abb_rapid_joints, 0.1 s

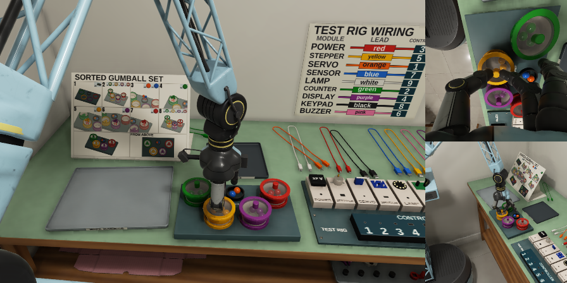R joints 10 41 -14 119 25 22 -41, 576 -211 89, 0 -1 -100, 100 -6 0, 10, tips 0 -17 174, 30 94 176, 0 16 177, -30 95 177. Torso joints 590. Camera -47 -240 679, 84 7 -54, 9 -100 1
MoveAbsJ [10.1,41.4,-14.4,119.2,25.2,22.1,-41.0], vmax, fine, tool0;
g_MoveTo 9.7;
Set_thumb [0.0,-17.5,174.4];
Set_index [30.3,94.4,176.3];
Set_middle [0.0,15.5,177.2];
Set_ring [-30.3,94.7,176.6];
Set_torso [589.8];

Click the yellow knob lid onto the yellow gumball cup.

MoveAbsJ [10.1,41.2,-14.4,119.4,25.1,22.0,-40.9], vmax, fine, tool0;
g_MoveTo 9.0;
Set_thumb [0.0,-18.5,174.4];
Set_index [30.3,94.0,176.4];
Set_ring [-30.3,95.4,175.8];
Set_torso [588.9];
